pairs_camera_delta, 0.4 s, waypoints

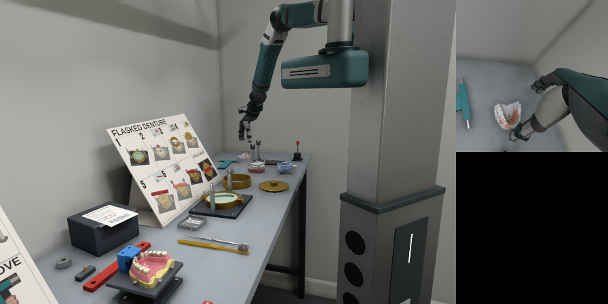R 87 -66 1491, 1 99 15, -34 -14 93, 90, tips 15 -6 124, 21 99 126, 4 99 125. Base. Camera 364, -4 -98 -22

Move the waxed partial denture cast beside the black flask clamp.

position x=+1 y=+81 z=+18 rotation rx=+0.3 ry=+0.0 rz=+0.4 grip=+1 thumb thumb_x=+0 thumb_y=+0 thumb_z=+0 index index_x=+0 index_y=+1 index_z=+0 middle middle_x=+0 middle_y=+0 middle_z=+0
